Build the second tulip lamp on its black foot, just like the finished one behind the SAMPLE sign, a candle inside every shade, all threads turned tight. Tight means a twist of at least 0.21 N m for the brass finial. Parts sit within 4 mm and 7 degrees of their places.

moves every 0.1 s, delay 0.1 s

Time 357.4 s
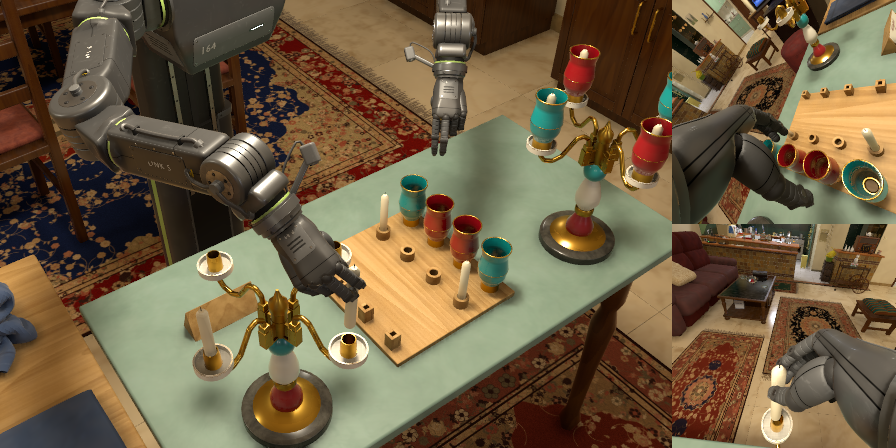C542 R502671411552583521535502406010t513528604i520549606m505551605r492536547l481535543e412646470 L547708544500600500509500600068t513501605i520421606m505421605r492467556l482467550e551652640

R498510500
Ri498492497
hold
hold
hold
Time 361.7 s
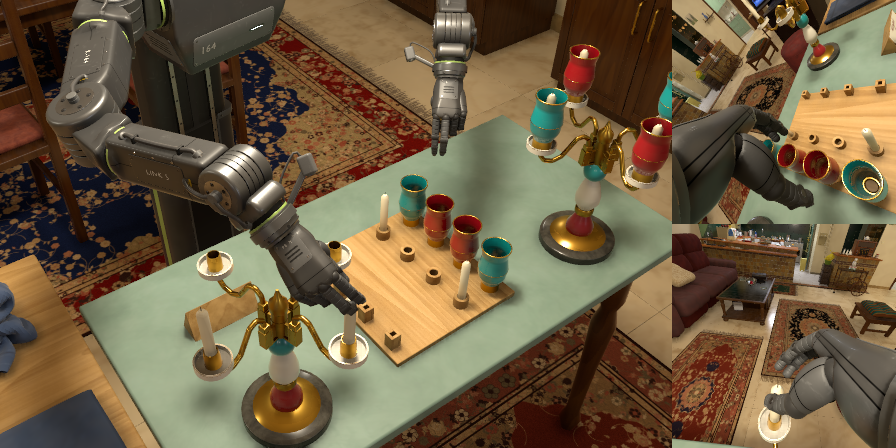C542 R502669412552583520537500407030t512519605i520561606m505560605r492534551l482533546e410646470 L547708544500600500509500600068t513501605i520421606m505421605r492467556l482467550e551652640

R507497547497485502500r500500502l501500501
R509519560497485502500r500500502l500500501
R510530566497485503500l500500501
R510534568498484503500l500500501
R511536569498484503500l500500501
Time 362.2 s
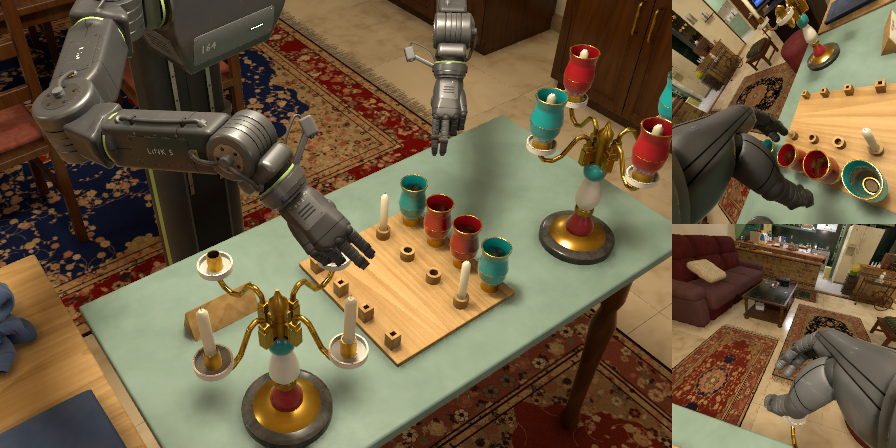C542 R505670431545586526554497416030t512518605i520561606m505560605r492534555l482533548e403648469 L547708544500600500509500600068t513501605i520421606m505421605r492467556l482467550e551651640

R511536570498484502500e494513501
R511536570498484502500l500500501
R510536569498485502500
R511536569498485502500l501500501
R511536569498485502500
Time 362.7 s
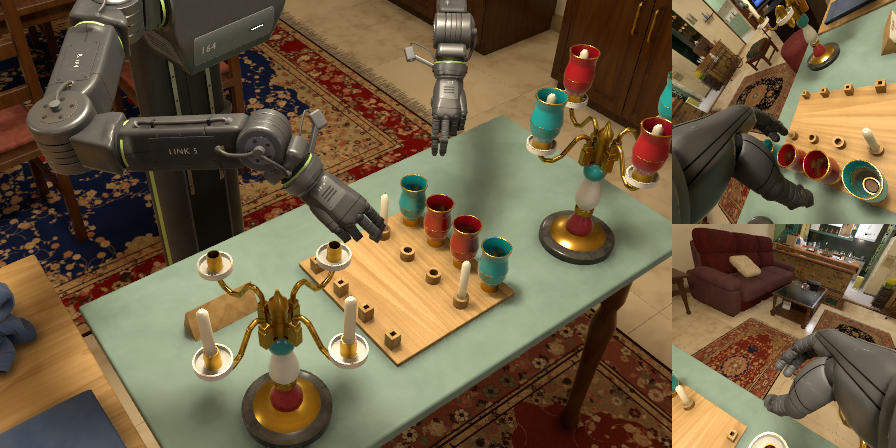C542 R509684457536588531570496429030t512518605i520561606m505560605r492534555l482533550e402653470 L547708544500600500509500600068t513501605i520421606m505421605r492467556l482467550e551652640

R511535569498484502500
R511535569498484502500
R510535569498485503500e521517505
R510535568498485503500e524517506
R510535568497485502500e527518508
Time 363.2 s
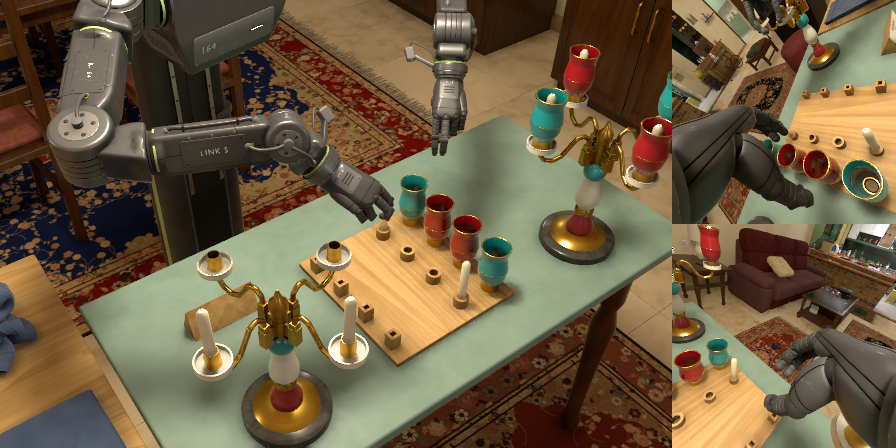C542 R514699484526590534583497444030t512518605i520561606m505560605r492534555l482533550e408660472 L547708544500600500509500600068t513501605i520421606m505421605r492467556l482467550e551652640

R511535568497485502500
R511535568497485502500
R511534568498485502500
R510534568498485502500
R510534568498485502500
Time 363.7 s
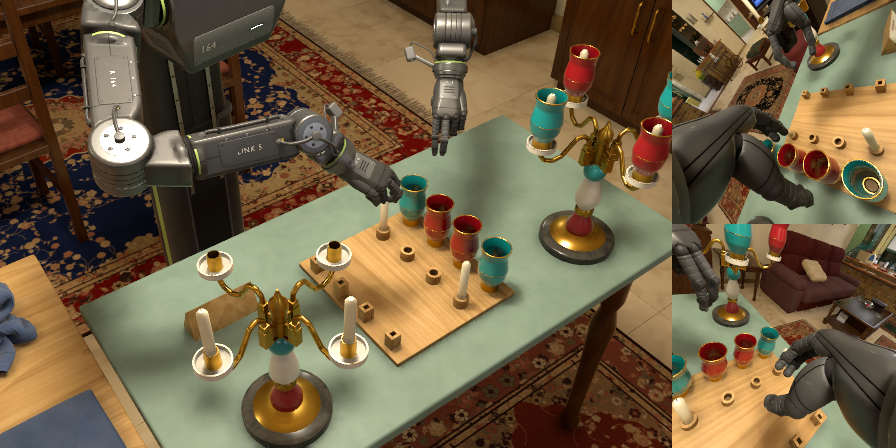C542 R518713511516592535593498463030t512518605i520561606m505560605r492534555l482533550e420669476 L548708544500600500509500600068t513501605i520421606m505421605r492467556l482467550e551651640

R510534567497485502500e537522522
R509535561497487502500e535520523
R507535553498488501500
R504535536499492501500
R502531521
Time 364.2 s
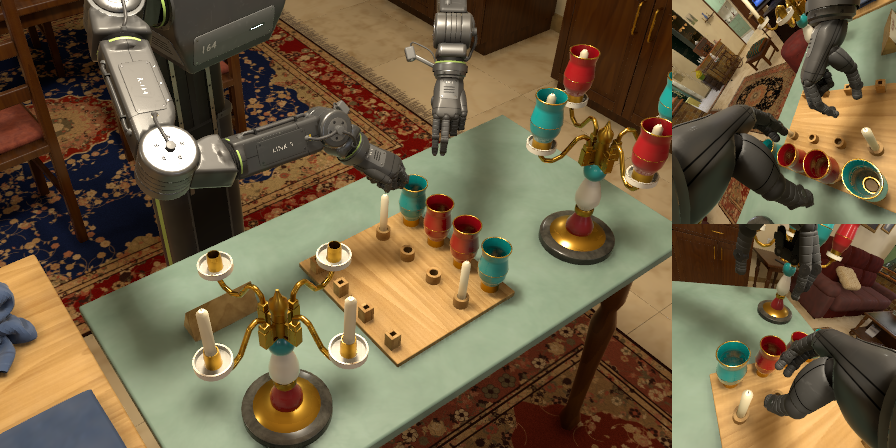C542 R522727535507594534598500481030t512518605i520561606m505560605r492534555l482533550e433678485 L548708544500600500509500600068t513501605i520421606m505421605r492467556l482467550e551652640

R500522509
R499512503
hold
hold
hold
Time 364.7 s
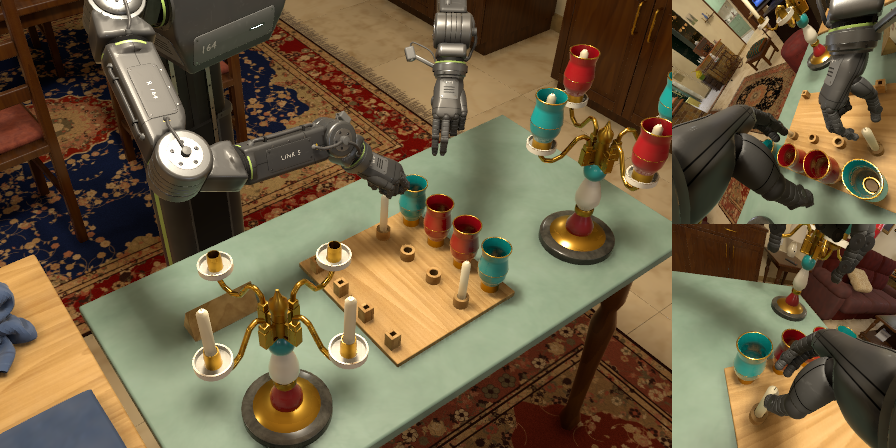C542 R523734539505594534599500483030t512518605i520561606m505560605r492534555l482533550e434681488 L548708544500600500509500600068t513501605i520421606m505421605r492467556l482467550e551652640

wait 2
R498499499
hold
R498499498
R498499499
hold
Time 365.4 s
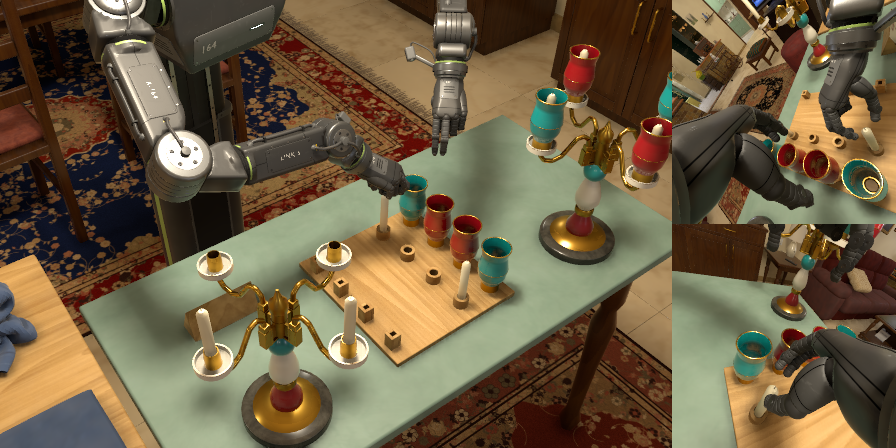C542 R522734538506594534599500483030t512518605i520561606m505560605r492534555l482533550e433681487 L548708544500600500509500600068t513501605i520421606m505421605r492467556l482467550e551652640

hold
R499510501
R499521501t500503500i500496500m500498501
R498530501t500505500i500494500m500496501
R498531500t500505500i500494500m500495500
R498523500t500505500i500493500m500494500e501508506
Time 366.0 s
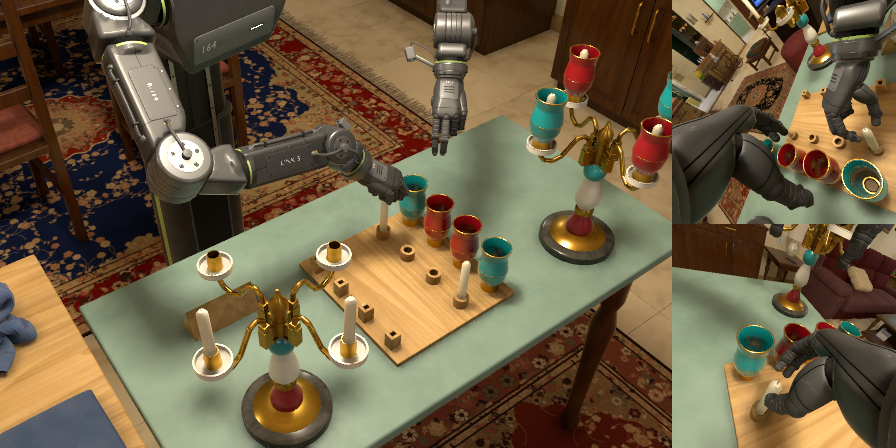C542 R523741539505594534599500483023t513521605i520557606m505558606r492534555l482533550e433685490 L548708544500600500509500600068t513501605i520421606m505421605r492467556l482467550e551652640

Rt500504500i500494500m500494500
Rt500504500i500493500m500494500
Rt500505500m500494500
Rt500501499i500498499m500497499
Rt500505498i499497498
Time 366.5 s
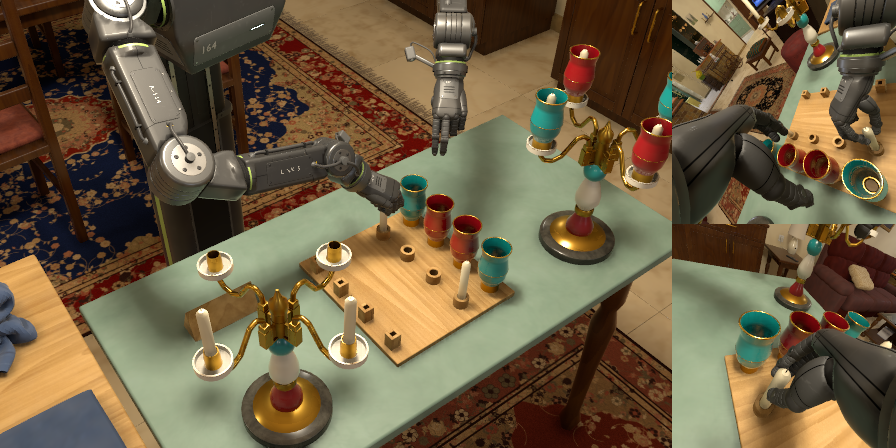C542 R522745539506594534599500483011t513526605i520549606m505550606r492534555l482533550e433685490 L548708544500600500509500600068t513501605i520421606m505421605r492467556l482467550e551652640

Rt501510497i499495498m500496498r500500498l500500498
R499498500t501514496i499494498m500495497
R499490500t501512496r500500498
R499481500t501512496m499494497r500500498l501500498
R499473500m499494498r500500498
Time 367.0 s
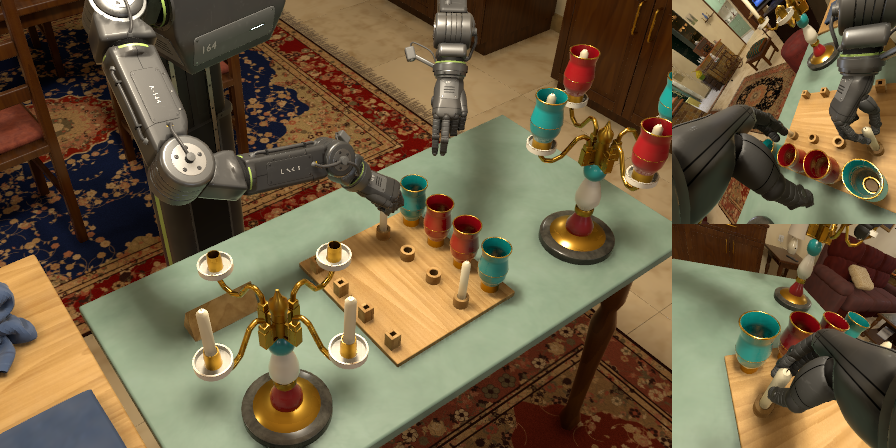C542 R522744538506594534599500483009t513527604i520548605m506550605r492534553l482533548e433685490 L548708544500600500509500600068t513501605i520421606m505421605r492467556l482467550e551652640

R498469500r500500498l500500498
R497468498
R495467495t501511497i498494498r500500498l500500498
R487468487
R479467477e479476477
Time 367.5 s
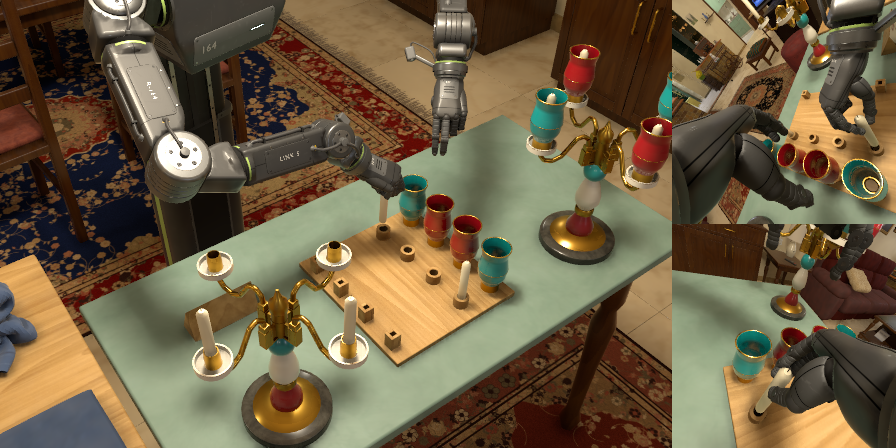C542 R522732538506594534599500483009t513527604i520548605m505550605r492534550l482533545e432679486 L548708544500600500509500600068t513501605i520421606m505421605r492467556l482467550e551652640

R469466466500500500500r500500498l500501498e467472472
R463464459e457468470
R459463455e451467472
R458463454e449466476
R458463453500499500500r499501499l500501499e447464480
